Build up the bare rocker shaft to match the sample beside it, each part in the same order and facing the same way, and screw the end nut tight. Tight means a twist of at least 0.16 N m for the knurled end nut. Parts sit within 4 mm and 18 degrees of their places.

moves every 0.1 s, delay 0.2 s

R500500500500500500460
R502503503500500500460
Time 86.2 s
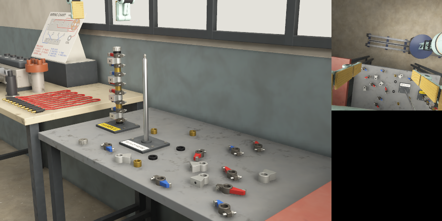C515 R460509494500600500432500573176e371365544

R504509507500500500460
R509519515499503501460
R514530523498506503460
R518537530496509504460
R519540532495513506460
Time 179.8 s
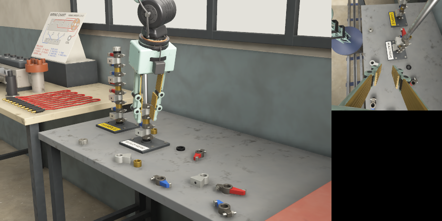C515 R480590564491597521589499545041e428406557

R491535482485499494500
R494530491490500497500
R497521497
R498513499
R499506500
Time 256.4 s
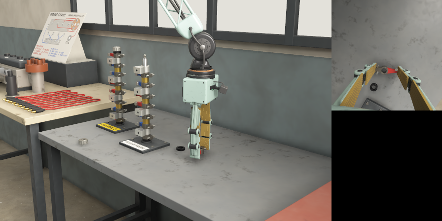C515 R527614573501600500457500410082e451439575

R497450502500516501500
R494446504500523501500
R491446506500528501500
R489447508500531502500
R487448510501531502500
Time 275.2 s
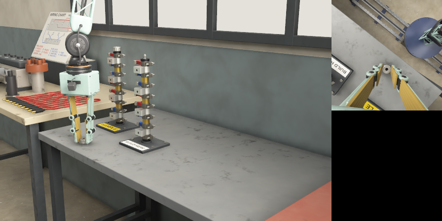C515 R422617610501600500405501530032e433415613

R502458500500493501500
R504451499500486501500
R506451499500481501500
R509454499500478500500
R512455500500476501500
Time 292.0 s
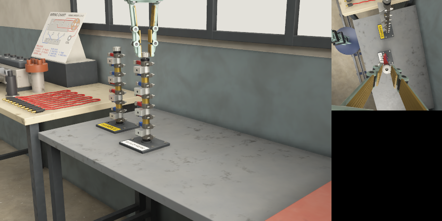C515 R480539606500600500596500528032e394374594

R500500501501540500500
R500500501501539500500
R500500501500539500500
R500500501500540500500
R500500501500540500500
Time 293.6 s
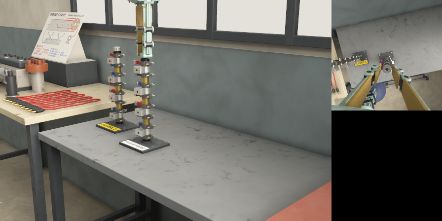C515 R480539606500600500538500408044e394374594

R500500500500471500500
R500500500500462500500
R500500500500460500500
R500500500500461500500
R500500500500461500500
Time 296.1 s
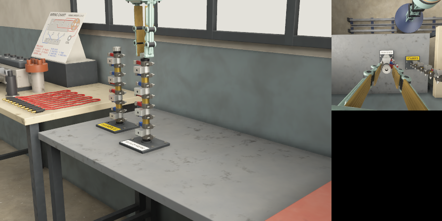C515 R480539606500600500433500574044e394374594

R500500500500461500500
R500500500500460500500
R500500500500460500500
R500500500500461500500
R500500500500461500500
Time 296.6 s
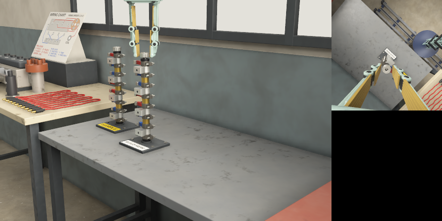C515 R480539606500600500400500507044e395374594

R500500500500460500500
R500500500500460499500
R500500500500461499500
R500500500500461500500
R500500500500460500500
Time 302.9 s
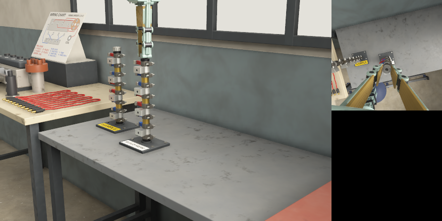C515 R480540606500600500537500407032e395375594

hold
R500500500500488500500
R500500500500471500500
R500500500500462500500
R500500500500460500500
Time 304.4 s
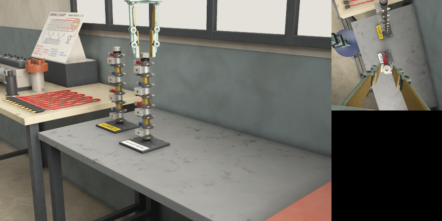C515 R480540606500600500592500538044e395375594

R500500500500460500500
R500500500500460500500
R500500500500461500500
R500500500500461500500
R500500500500460500500
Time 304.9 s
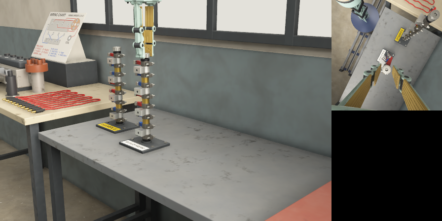C515 R480540606500600500540500591044e395375594

R500500500500460500500
R500500500499461500500
R500500500499461500500
R500500500500460500500
R500500500500460500500
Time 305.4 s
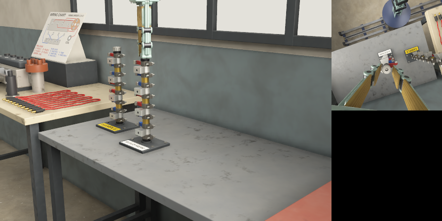C515 R480540606500600500460500592044e395375594

R500500500500461500500
R500500501500461500500
R500500500500460500500
R500500500500460500500
R500500500500461500500
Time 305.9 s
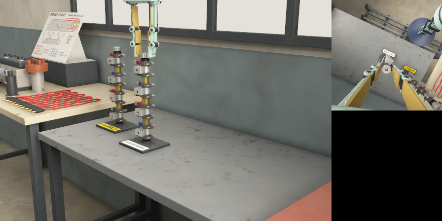C515 R480540606500600500408500538044e395375594

R500500500500461500500
R500500500500460500500
R500500500500460500500
R500500500500461500500
R500500500500461500500
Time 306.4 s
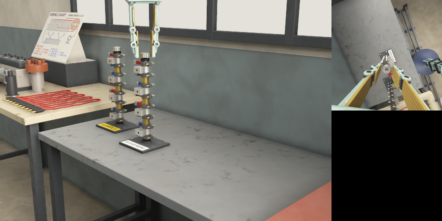C515 R480540606500600500407500464044e395375594

R500500500500460500500
R500500500500460500500
R500500500500461500500
R500500500500463500500
R500500500500476500500
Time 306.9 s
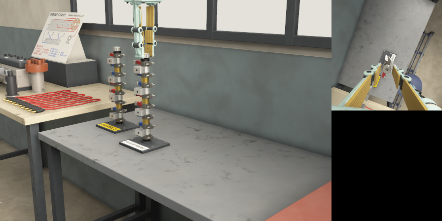C515 R480540606500600500457500410044e395375594

R500500500500491500500
hold
R500500500500500500479
hold
hold
hold
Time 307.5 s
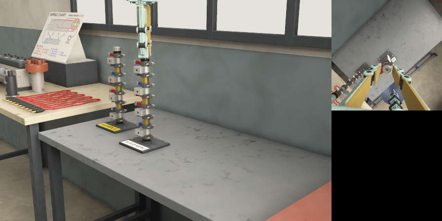C515 R480540606500600500486500401044e395375594

hold
hold
hold
hold
R500500500500517500500
R500500500501534500500
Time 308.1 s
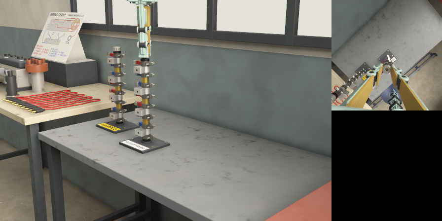C515 R480540606500600500486500401032e395375594

R500500500501540500500
R500500500500540500500
R500500500500540500500
R500500500500539500500
R500500500500539500500
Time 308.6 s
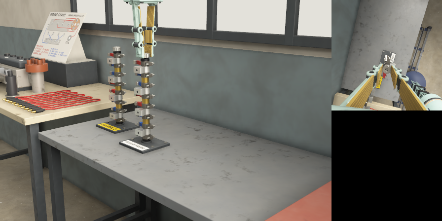C515 R480540606500600500424500435032e395375594

R500500500500540500500
R500500500500540500500
R500500500500539500500
R500500500500539500500
R500500500500540500500
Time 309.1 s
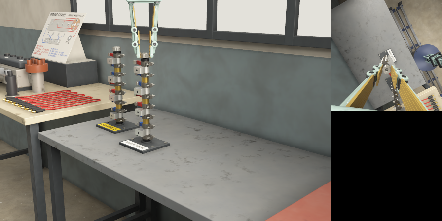C515 R480540606500600500400500504032e395375594

R500500500500540500500
R500500500500540500500
R500500500500539500500
R500500500500539500500
R500500500500540500500
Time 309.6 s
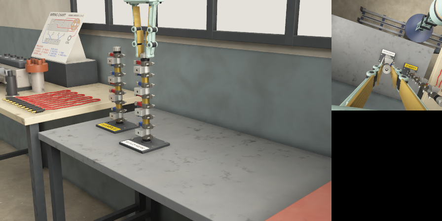C515 R480540606500600500431500572032e395375594

R499500500500540500500
R499500500500539500500
R499500500500539500500
R500500500500539500500
R500500500500540500500
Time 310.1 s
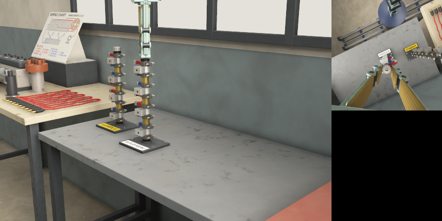C515 R480540606500600500499500600032e395375594

R499500500500540500500
R499500500500540500500
R500500500500539500500
R500500501500539500500
R500500501500540500500
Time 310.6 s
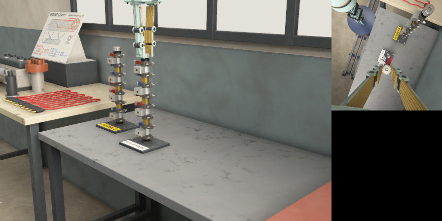C515 R480540606500600500568500573032e395375594

R500500500500540500500
R500500500501540500500
R500500500500539500500
R500500501500539500500
R500500501500540500500
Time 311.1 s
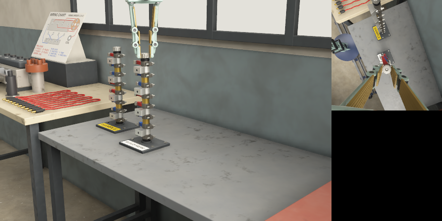C515 R480540606500600500600500506032e395375594

R500500500501540500500
R500500500501539500500
R500500500500539500500
R500500501500540500500
R500500501500540500500
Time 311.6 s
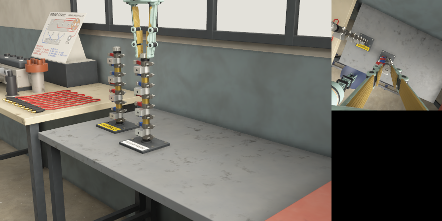C515 R480540606500600500577500436032e395375594

R500500500500534500500
R500500500500519500500
hold
hold
R500500501500500500512
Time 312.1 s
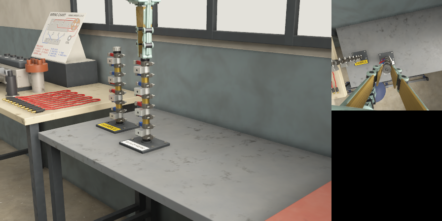C515 R480540606500600500538500408032e395375594

hold
hold
R500500500
R500500500500499500500
R500500500500488500500
R500500500500472500500
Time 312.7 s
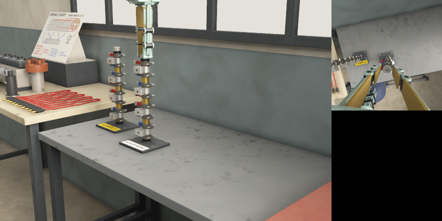C515 R480540606500600500539500408044e395375594

R500500500500462500500
R500500500500460500500
R500500500500461500500
R500500500500461500500
R500500500500461500500
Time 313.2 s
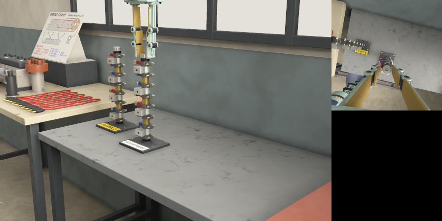C515 R480540606500600500583500444044e395375594

R500500500500460500500
R500500500500460500500
R500500500500461500500
R500500500500461500500
R500500500500461500500
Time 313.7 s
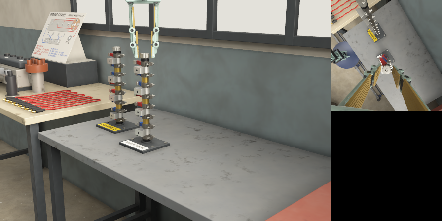C515 R480540606500600500599500517044e395375594

R500500500500461500500
R500500500500461500500
R500500500500460500500
R500500500500460500500
R500500500500461500500
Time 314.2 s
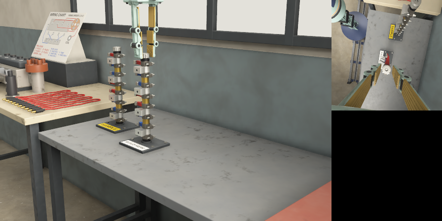C515 R480540606500600500567500575044e395375594

R500500500500461500500
R500500500500461500500
R500500499500461500500
R500500499500462500500
R500500500500476500500
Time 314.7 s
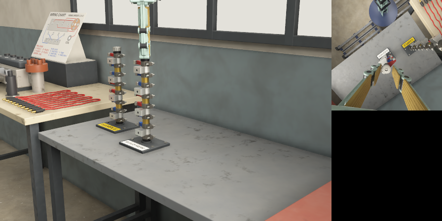C515 R480540606500600500490500599044e395375594

R500500501499492500500
R499500500499499500500
R500500500500500500480
hold
R500500500
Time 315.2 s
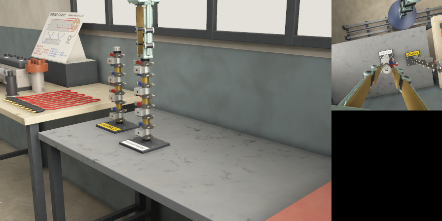C515 R480540606500600500461500592044e395375594

hold
hold
hold
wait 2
R500500500500518500500
R499500500500535500500
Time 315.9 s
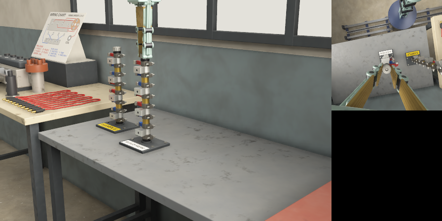C515 R480540606500600500461500592032e395375594

R499500500500540500500
R499500500500540500500
R500500500500541501500
R500500500500541501500
R499500500500540500500
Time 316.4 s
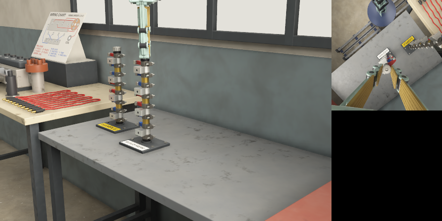C515 R480540606501600500517500599032e395375594

R499500500500540499500
R499500501500540500500
R500500501501540501500
R500500500501540500500
R500500500500541500500
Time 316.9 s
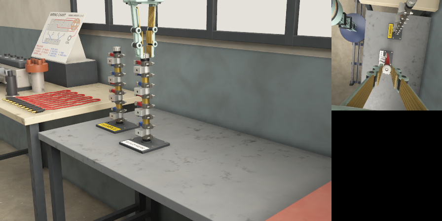C515 R480540606500600500585500552032e395375594

R500500501500541500500
R500500501500541500500
R500500500501541500500
R500500500500541500500
R500500500500541500500
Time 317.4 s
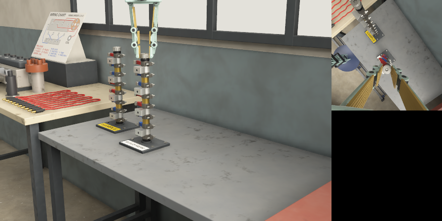C515 R480540606500600500599500486033e395375594

R500500500500541500500
R499500500500540500500
R499500500501527500500
R500500500500511500500
hold
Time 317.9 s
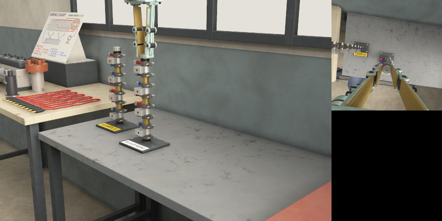C515 R480540606500600500562499421033e395375594

R500500500500500500500
hold
R500500500500500500519
hold
hold
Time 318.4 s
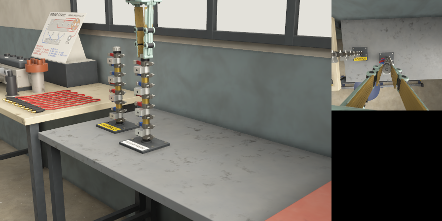C515 R480540606501600500553500415032e395375594

hold
hold
hold
hold
R500496500500498500500
R500491500500497500500
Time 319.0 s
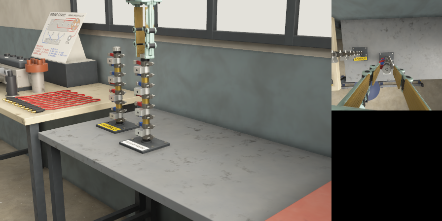C515 R480540606500600500553500415052e395375594

R500483500500498500500
R500475500
R500469500
R500466500
R500471500
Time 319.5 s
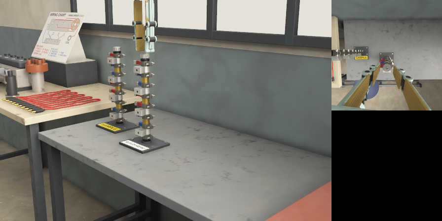C515 R480531606501600500556500417052e389371593

R500477500
R501485501
R500491501
R500496500
hold
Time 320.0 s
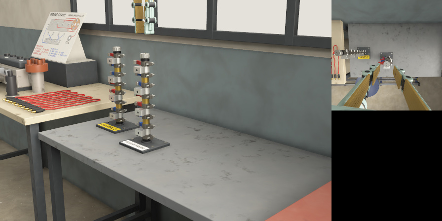C515 R480518606501600500556500417052e383367592

hold
hold
hold
hold
hold
